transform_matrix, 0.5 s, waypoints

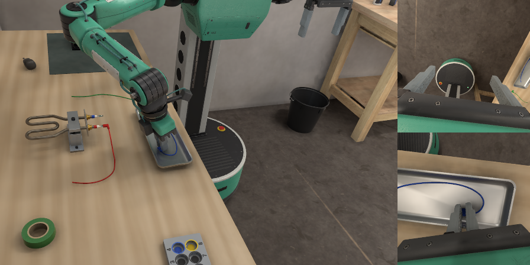R 605 -453 21, -6 25 -97, 97 23 0, 9. L 610 -19 334, 0 0 -100, 0 -100 0, 110. Camera 1295 -744 648, -69 40 -61, 41 90 13
right matrix: -0.216 0.974 -0.062 0.605 0.941 0.225 0.252 -0.453 0.260 -0.004 -0.966 0.021; gripper: 0.009
left matrix: 1.000 0.000 -0.001 0.610 0.000 -1.000 0.002 -0.019 -0.001 -0.002 -1.000 0.334; gripper: 0.110

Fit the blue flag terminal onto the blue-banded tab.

right matrix: -0.525 0.840 -0.137 0.591 0.815 0.542 0.205 -0.466 0.246 -0.004 -0.969 0.086; gripper: 0.000
left matrix: 1.000 0.000 0.000 0.609 0.000 -1.000 0.000 -0.019 0.000 0.000 -1.000 0.335
